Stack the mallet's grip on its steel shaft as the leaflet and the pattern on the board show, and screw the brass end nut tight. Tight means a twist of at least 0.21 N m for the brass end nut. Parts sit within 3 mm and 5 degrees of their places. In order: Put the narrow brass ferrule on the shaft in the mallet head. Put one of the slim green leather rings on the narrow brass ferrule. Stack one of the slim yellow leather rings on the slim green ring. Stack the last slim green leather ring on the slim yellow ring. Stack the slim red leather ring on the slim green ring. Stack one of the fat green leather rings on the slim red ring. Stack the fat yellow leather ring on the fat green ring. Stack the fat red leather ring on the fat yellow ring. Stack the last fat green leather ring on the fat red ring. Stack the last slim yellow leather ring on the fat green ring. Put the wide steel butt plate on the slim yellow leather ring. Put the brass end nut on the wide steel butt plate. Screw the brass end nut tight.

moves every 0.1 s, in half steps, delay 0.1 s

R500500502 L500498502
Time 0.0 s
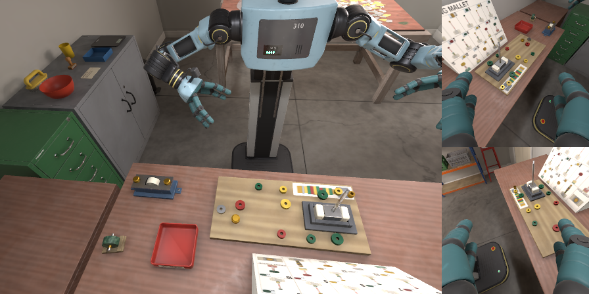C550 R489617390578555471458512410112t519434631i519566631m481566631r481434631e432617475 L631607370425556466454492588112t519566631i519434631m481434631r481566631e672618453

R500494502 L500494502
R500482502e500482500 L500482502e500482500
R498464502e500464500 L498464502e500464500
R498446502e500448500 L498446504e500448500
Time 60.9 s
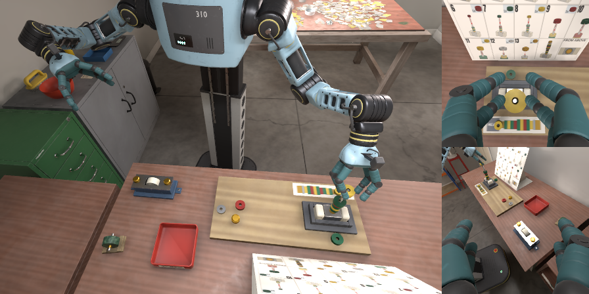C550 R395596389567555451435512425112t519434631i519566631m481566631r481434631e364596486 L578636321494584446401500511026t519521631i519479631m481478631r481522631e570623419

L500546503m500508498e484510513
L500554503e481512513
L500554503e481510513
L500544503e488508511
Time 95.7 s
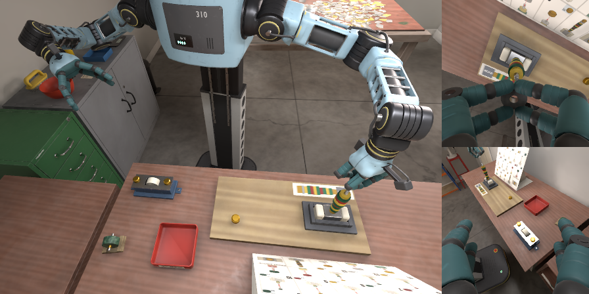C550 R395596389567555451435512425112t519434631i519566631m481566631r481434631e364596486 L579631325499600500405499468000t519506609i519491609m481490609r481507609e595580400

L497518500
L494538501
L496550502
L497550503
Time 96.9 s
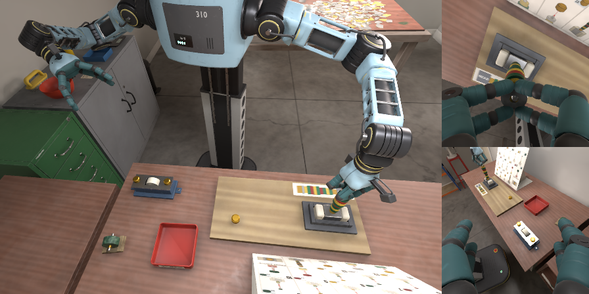C550 R395596389567555451435512425112t519434631i519566631m481566631r481434631e364596486 L579645325500600500405500468000t519506609i519491609m481490609r481507609e595581400

hold
hold
hold
L500498503i500508495m500508495
L500496503t500500498i500503497m500503497r500498497
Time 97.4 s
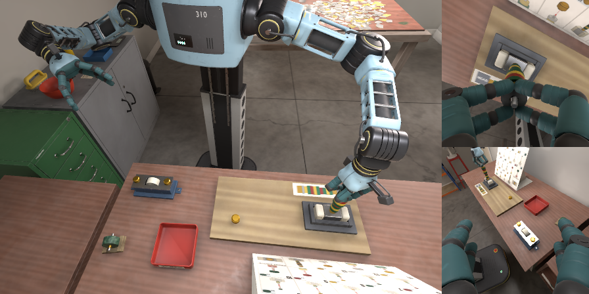C550 R395596389567555451435512425112t519434631i519566631m481566631r481434631e364596486 L579646325500600500405500468000t519506609i519491609m481490609r481507609e594582400

Lt500510500i500494499m500494499r500508499
L497494503t500514500i500487500m500488500r500515500
L489478504500496500500t500514500i500486501m500487500r500515500
L473462504500492500500t500511500i500488501m500490500r500512500
L438458501500486500500t500505500i500495500m500495500r500505500
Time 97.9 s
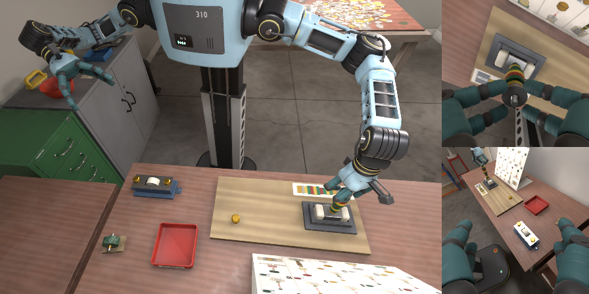C550 R395596389567555451435512425112t519434631i519566631m481566631r481434631e364596486 L578645325500600500405500468021t519519609i519481609m481481609r481518609e594582400

L402470500500480500500e486508473
L378492501500476500500e471542466
L366512500500476500500
L364526500499476502500
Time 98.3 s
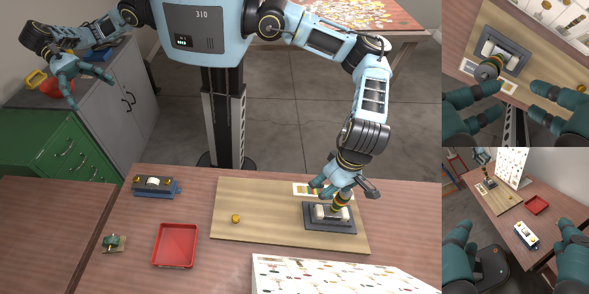C550 R395596389567555451435512425112t519434631i519566631m481566631r481434631e364596486 L565640325501600500409501458031t519524609i519476609m481477609r481523609e593582396

L364536500499476502500
L371544501499478502500
L379548500499478502500
L398546502499482502500
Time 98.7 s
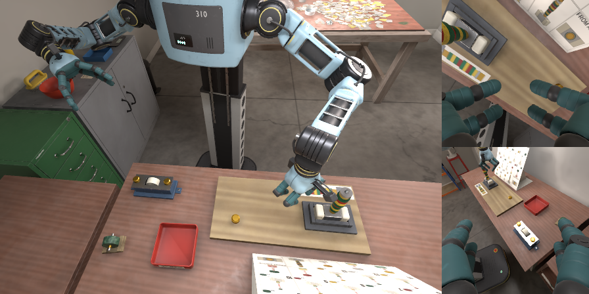C550 R395596389567556451435512425112t519434631i519566631m481566631r481434631e364596486 L542646325501600500416501445031t519524609i519476609m481477609r481523609e582596389

L418540503499484502500
L431536503499486502500
L435536501499488502500
L425548501500488500500e439542486
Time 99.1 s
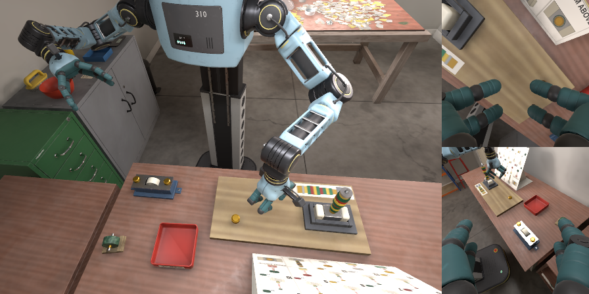C550 R395596389567555451435512425112t519434631i519566631m481566631r481434631e364596486 L525654325500600500423500437031t519524609i519476609m481477609r481523609e573604385

L412562501500488500500
L403580502
L408588503
L429586502
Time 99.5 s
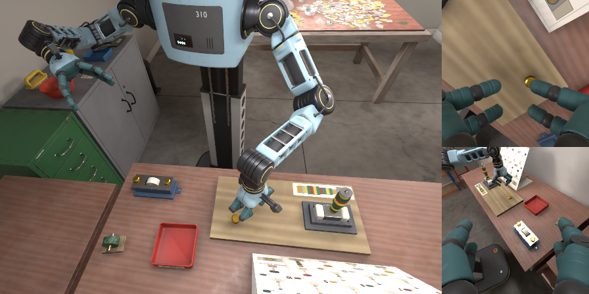C550 R395596389567555451435512425112t519434631i519566631m481566631r481434631e364596486 L511664325500600501427501432031t519524609i519476609m481477609r481523609e561611382

L453576503
L477550502
L493526502
hold
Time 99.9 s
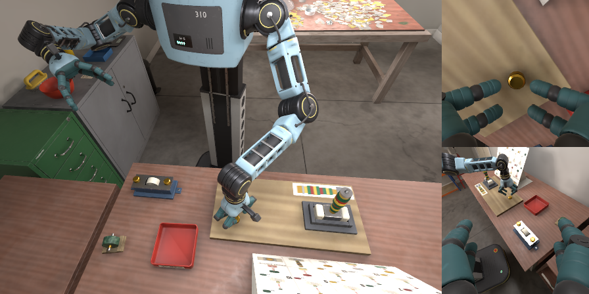C550 R395596389567555451435512425112t519434631i519566631m481566631r481434631e364596486 L501677325501600501427501431031t519524609i519476609m481477609r481523609e551615381

hold
hold
L502518501499500502500
L502536501
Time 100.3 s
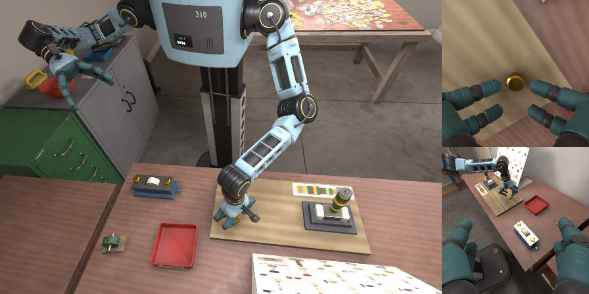C550 R395596389567555451435512425112t519434631i519566631m481566631r481434631e364596486 L501678325500600500427501431031t519524609i519476609m481477609r481523609e551615382

L503546503
L503542503
L502532501
L502522501497500500500
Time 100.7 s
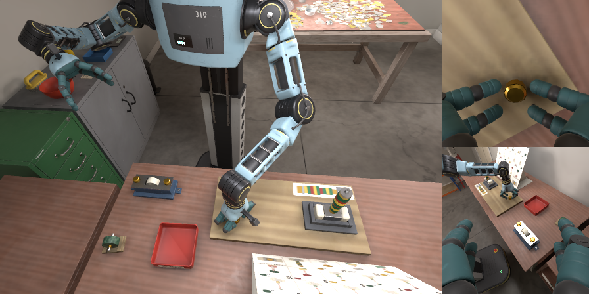C550 R395596389567555451435512425112t519434631i519566631m481566631r481434631e364596486 L501686325500600501427500431031t519524609i519476609m481477609r481523609e550616382

L502512501
hold
hold
hold
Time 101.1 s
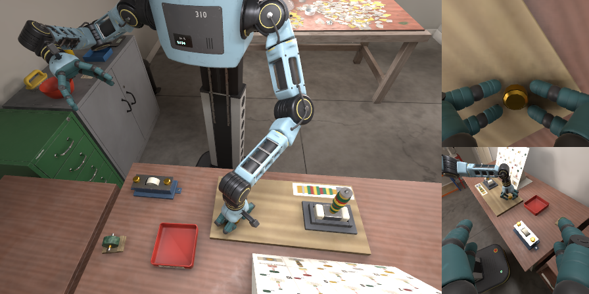C550 R395596389567555451435512425112t519434631i519566631m481566631r481434631e364596486 L501688325500600499427499431031t519524609i519476609m481477609r481523609e549617383

Lt500495500i500505500m500505500r500495500
hold
Lt500495500i500505500m500505500r500495500
Lt500495500i500505500m500505500r500495500
Lt500495500i500505500m500505500r500495500
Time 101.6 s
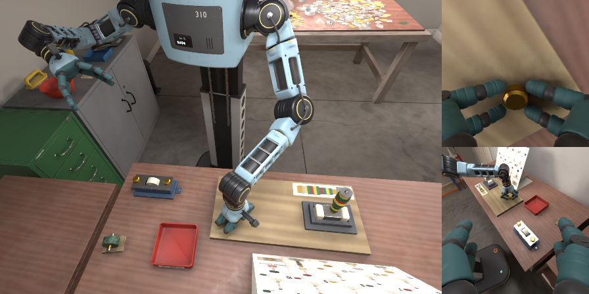C550 R395596389567555451435512425112t519434631i519566631m481566631r481434631e364596486 L501688325500600499427499431021t519518609i519481609m481481609r481519609e549617383

Lt500495500i500505500m500505500r500495500
Lt500495500i500505500m500505500r500495500
Lt500495500i500505500m500505500r500495500
Lt500495500i500505500m500505500r500495500
